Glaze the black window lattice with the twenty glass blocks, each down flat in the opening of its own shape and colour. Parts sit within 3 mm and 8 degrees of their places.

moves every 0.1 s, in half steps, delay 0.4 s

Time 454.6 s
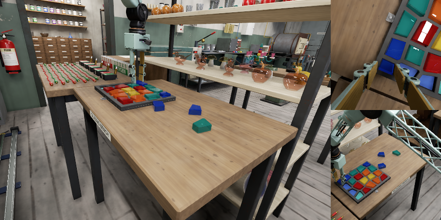C522 R462548503500600500440500420051e415379437

R556490430500486500500
R571496412500482500500
R582498402499480502500
R583500398498480501500
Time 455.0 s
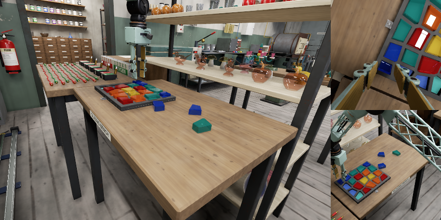C522 R466543497501600500443500418054e416374432

R583500398498480499500
R583500398499478498500
R583500398498478499500
R583500398498480499500
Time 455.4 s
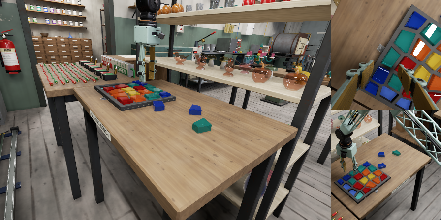C522 R485542474500600501457501410073e427371419

R583500398497480497500
R583500398497480497500
R583500400497480497500
R585500399499480498500
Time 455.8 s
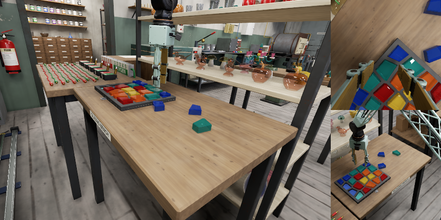C522 R503542452499600501472501404073e439370405

R580502403498482499500
R572504410498482499500
R559506427497486497500
R546506446497490495500
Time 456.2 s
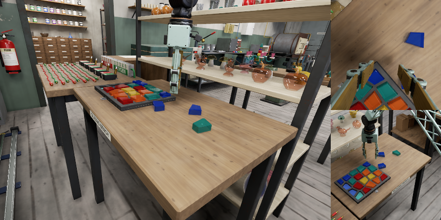C522 R518542433500600501486501401073e449371391

R530508467497492497500
R515510481
R506506493
hold
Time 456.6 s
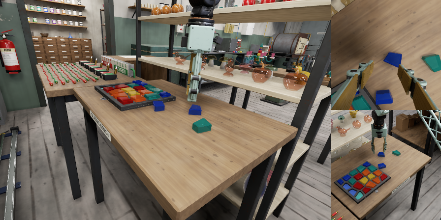C522 R532543415499600501498501400073e457374381

hold
hold
R499516502
R499532502
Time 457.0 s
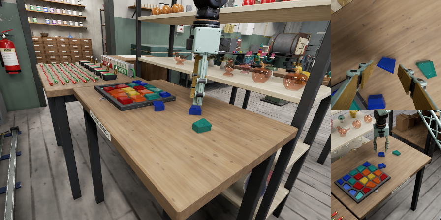C522 R534544413500600500499500400073e458376380

R502538501
R502530501501500498495
R500520500
R498512499
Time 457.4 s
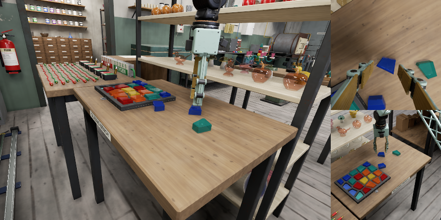C522 R533549414500600500499500400073e459378381

R500504500
hold
hold
R498500499500500500485
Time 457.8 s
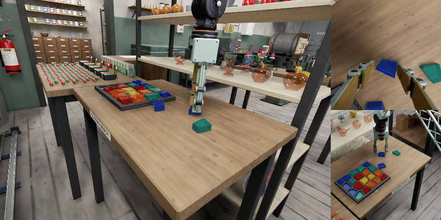C522 R534553414500600500498500400068e461381381

hold
R500500500
hold
hold
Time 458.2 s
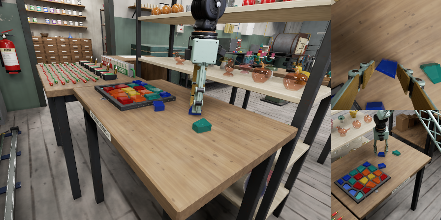C522 R533553414501600500498500400060e461381381

R500500500500500500490
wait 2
R500480500
R500458500
R493446502
R485454510499502502500
R460468526499508502500
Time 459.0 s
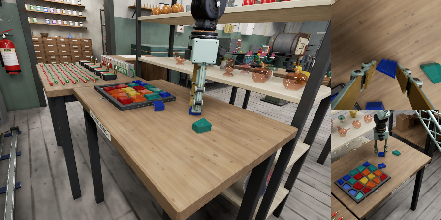C522 R534550414501600500498500400060e460380381

R436480545500512500500
R411490561500514500500
R396496571499516502500
R388498578499518504500
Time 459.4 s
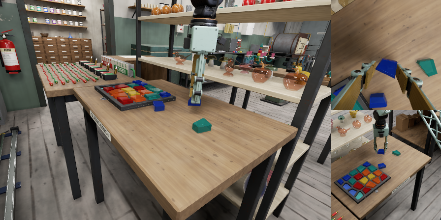C522 R529542416500600500496500400060e455372381

R386498577499518504500
R386500577501518504500
R386500577501520504500
R386500577501520504500
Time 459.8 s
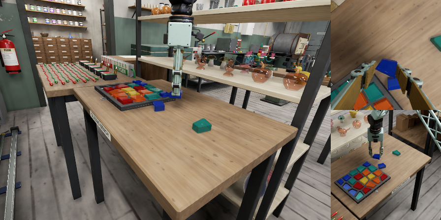C522 R505541433502600500482500402060e443365392

R384498577501520504500
R386498577501518502500
R388500578501518502500
R386502577501518504500
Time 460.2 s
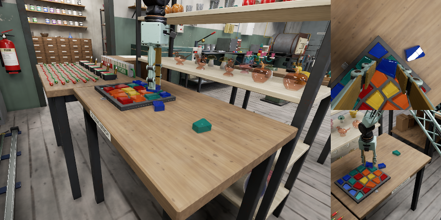C522 R484541448501600499469500405060e430361405

R389502576503518505500
R396506571503518503500
R406510564501516502500
R428516551501512504500
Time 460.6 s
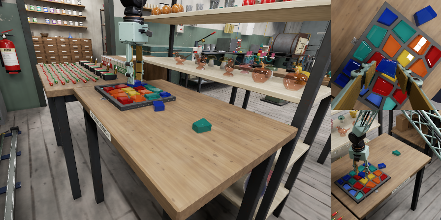C522 R460541465502600499456500410060e415358417

R451520535501508504500
R474522520
R487520509503502503500
R497510503
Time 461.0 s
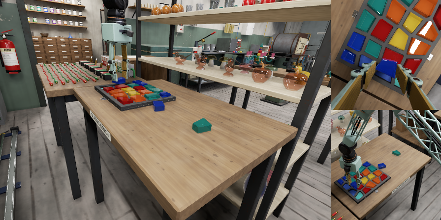C522 R438544479501600499446500416060e403359427

R500502500
hold
hold
R499500502
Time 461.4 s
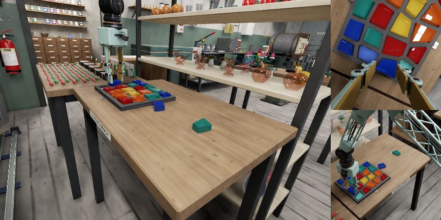C522 R436547481500600500444500417060e403362430

R499504504501502498500
R499510504
R499514502
R500514500
R500514500
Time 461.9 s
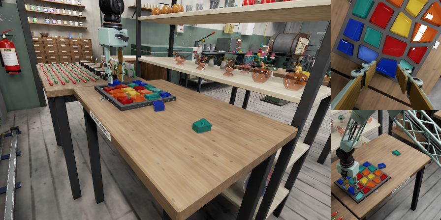C522 R436548482500600500444500417060e403362430

hold
hold
hold
R500500500500500500510
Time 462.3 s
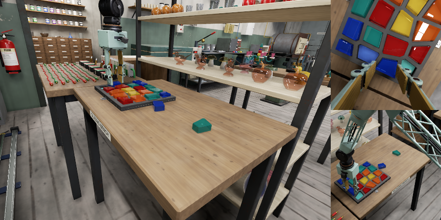C522 R436551482500600500443500418060e403364432

R500500500500500500508
hold
hold
R500498500
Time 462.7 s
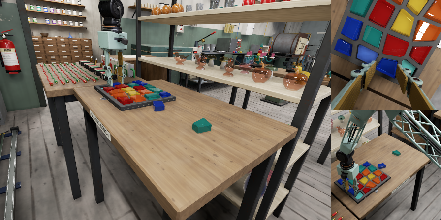C522 R436551482500600500443500418061e403364432

R500486500
R501472498
R505464495
R514468487499504502487
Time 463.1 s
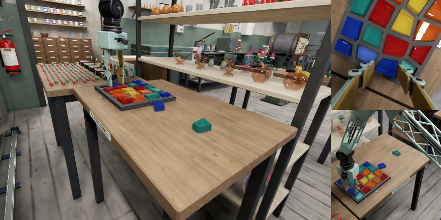C522 R436551482500600500443501418068e403364432

R532478467499512502500
R554486444500520500500
R577494423500528500500
R588498410500532500500
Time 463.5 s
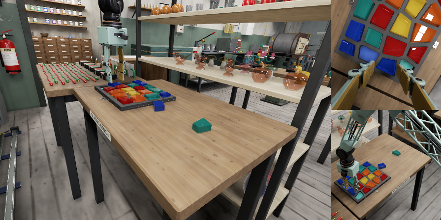C522 R437544481500600500443501418066e402360428

R594500403498534499500
R595500401498534499500
R595500401498534499500
R595500401496534499500
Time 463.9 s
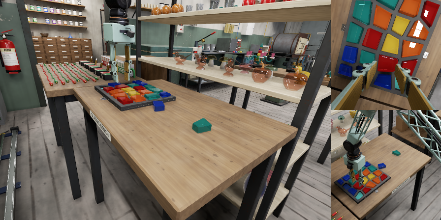C522 R454542463500600501426501433055e412357418

R595500401496534499500
R594502403497534497500
R588502410497532497500
R579504422497528497500
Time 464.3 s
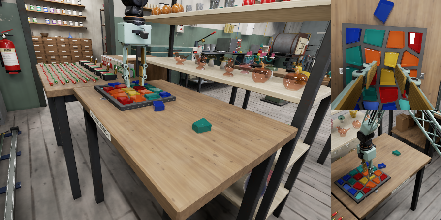C522 R472542444499600501413500451055e426357404

R562506438497522497500
R543508456497516497500
R525508476497508497500
R511508489497504497500
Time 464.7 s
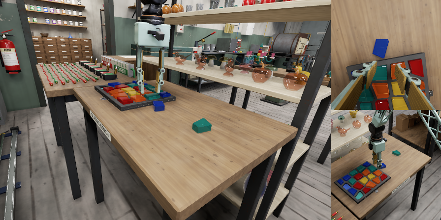C522 R491543424499600501404499473055e438358390

R502506499
R500502500499500498500
hold
hold
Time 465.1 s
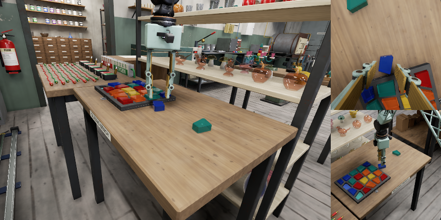C522 R497545418499600500402499481055e442360386

R499516502
R498532501
R500538500
R500530500500500500494
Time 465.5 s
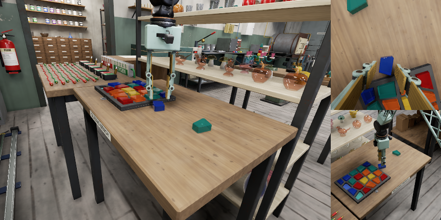C522 R497545418500600500402500481055e442360386

R500520500
R500512500
hold
hold
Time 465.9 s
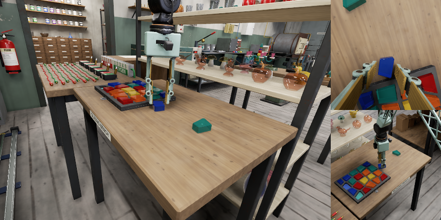C522 R497552418500600500402500481055e445365388

hold
R500500500501500498485
hold
R500500500500500500500
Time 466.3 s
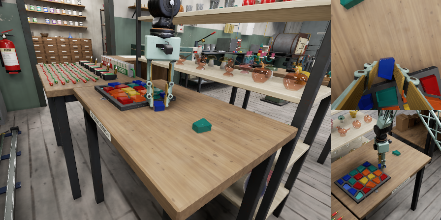C522 R497553418500600500402500481049e446366389

hold
hold
hold
R500480500
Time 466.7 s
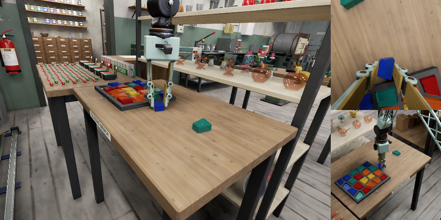C522 R497553418500600500402500481042e446366389

R499458502
R496448507500496500500
R490456516500488500500
R476470537499468502500
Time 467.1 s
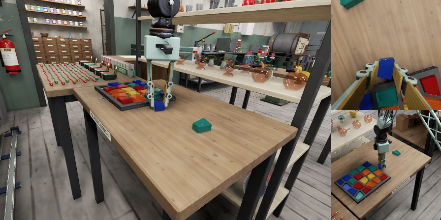C522 R497550418500600500402500481042e445365388

R459478561499450502500
R445492589500432500500
R433496604500418500500
R429500611500412500500
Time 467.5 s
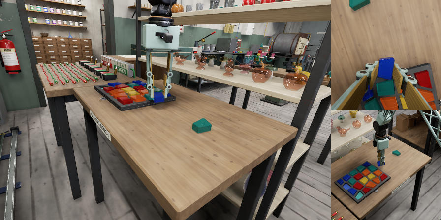C522 R494542422500600500405501470042e439359388

R426500613502410501500
R426500613503410503500
R426500613503410503500
R428502613501412502500
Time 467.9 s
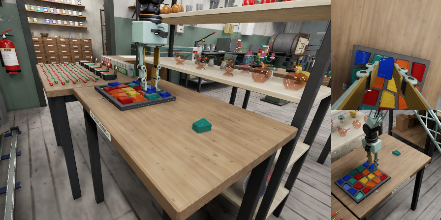C522 R479541446501600499444499417042e429359403

R429502609503414503500
R433504602503420503500
R440510592504428501500
R454516572504444501500
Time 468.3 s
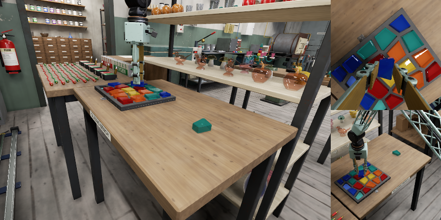C522 R466541467501600498500498400042e418361418

R468522549504460501500
R484522527503476503500
R493518512503490503500
R499510504
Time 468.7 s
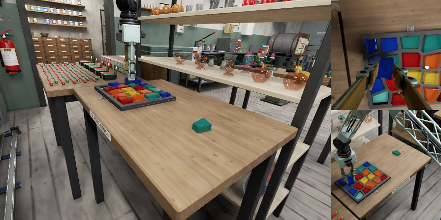C522 R453543487501600498551498414042e409366430

hold
hold
R499508498
R499516498
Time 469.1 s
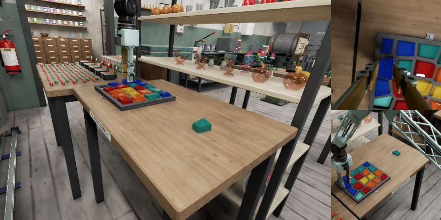C522 R451547491500600500561500421042e409369433

R500520500
R500514500
R500508500
hold
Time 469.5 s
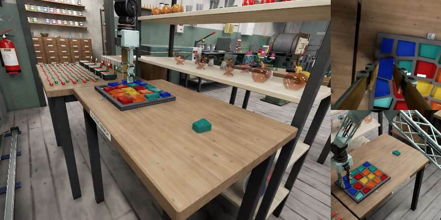C522 R450549491500600500560500420042e410370433

hold
R500502500500500500510
R500502500500500500504
R500500500
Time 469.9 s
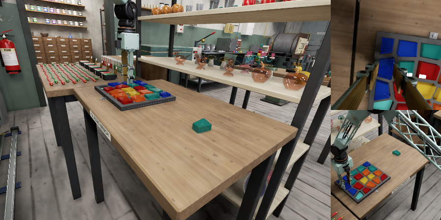C522 R450551491500600500560500420042e410371434

R500486500
R501470498
R503462495500502500500
R512466487500506500524
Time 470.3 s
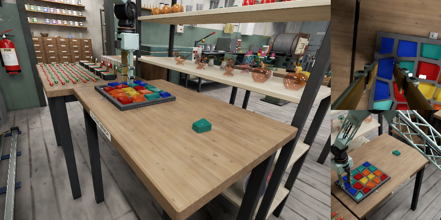C522 R450551491500600500560500420048e410371434

R528478466500518500500
R545486442499530502500
R562494417499540502500
R572498401500546500500
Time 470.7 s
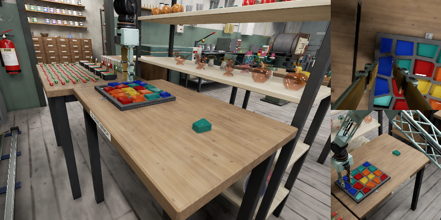C522 R451544490501600500559500419047e409366430

R577500397500550500500
R578500395498550499500
R580500395496550499500
R580500395496552499500
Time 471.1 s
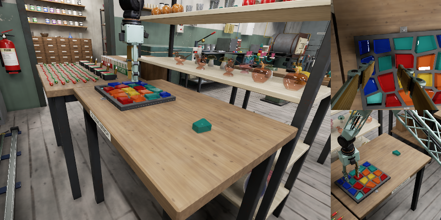C522 R465542470500600501530501404070e417363420

R579500397498552499500
R578498395498550499500
R578498395496550499500
R578500395496552499500
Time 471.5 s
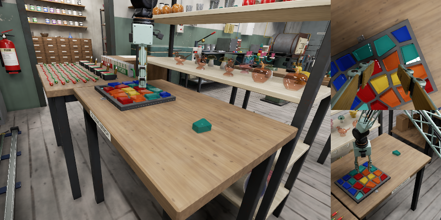C522 R482543447500600501491501400070e429361406

R577502397497552497500
R580500395497550497500
R579500397497550497500
R580500395496550499500
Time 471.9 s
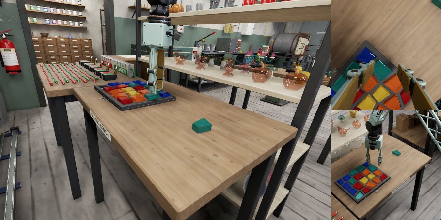C522 R497542427499600501459501409070e440361391

R577500397496550499500
R577502397497550497500
R571504405497546497500
R564504416499542498500
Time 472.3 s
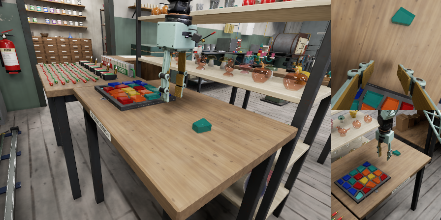C522 R516542402499600501424500435070e450363376

R551506435499532498500
R535508454497522497500
R521510475497512497500
R509508490497506497500
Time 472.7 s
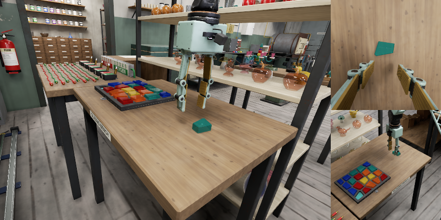C522 R530543382499600502407500463070e458366362

R503504497
hold
hold
R499516502
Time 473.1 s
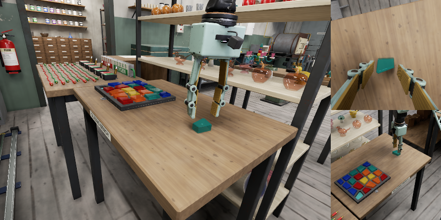C522 R534545377500600501404500472070e461369357

R499532502
R499538502
R500530500500500500495
R500520500
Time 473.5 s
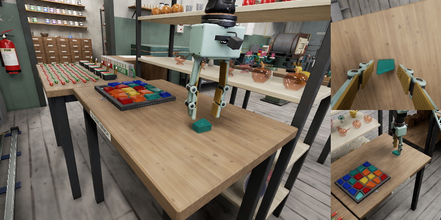C522 R534547377500600500404500472070e462370358

R500512500
hold
R500502500
hold
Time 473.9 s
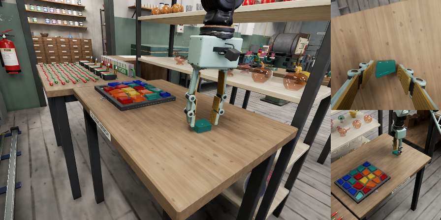C522 R534553377500600500404500472066e465374359

R500500500500500500485
hold
hold
R500500500
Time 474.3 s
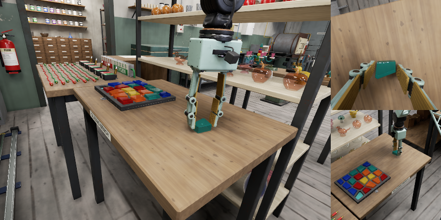C522 R534553377500600500404500472062e465374359

R500500500500500500491
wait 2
R500480500
R499458502
R495448505
R487456511500504500500
R466468528500514500500
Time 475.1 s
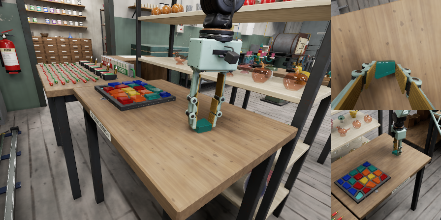C522 R534553377500600500404500472057e464374359

R441476548500522500500
R420492567499528502500
R405498578499532504500
R397500582499536504500
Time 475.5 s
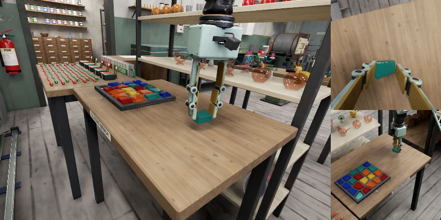C522 R532543379501600500403501474057e458366360

R397498582501536502500
R397498582503536503500
R397500584503536505500
R399500585501536504500
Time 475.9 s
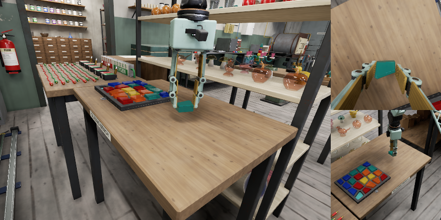C522 R514541394502600499400502496057e448359372

R399500585501538504500
R397498584503538505500
R396498586503536503500
R397500584503536503500
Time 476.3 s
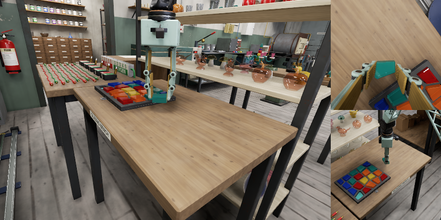C522 R492541412502600499403502524057e437354385

R397500584501536504500
R399500585503536505500
R398500587503536505500
R397502584503536503500
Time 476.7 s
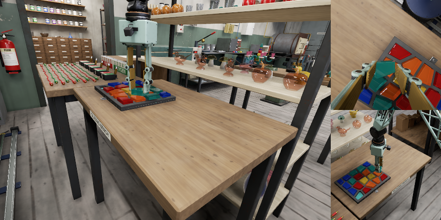C522 R470541431502600499413502550057e424352399

R399502583503536503500
R406506578503534503500
R417510571503530505500
R434518555501522504500
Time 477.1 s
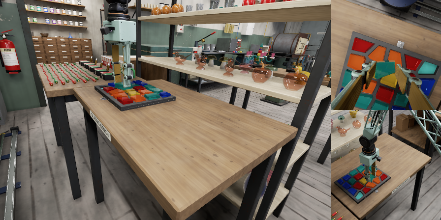C522 R448541449502600499430502572057e410351413

R452522539501516502500
R473522524503510503500
R491518512
R499510504
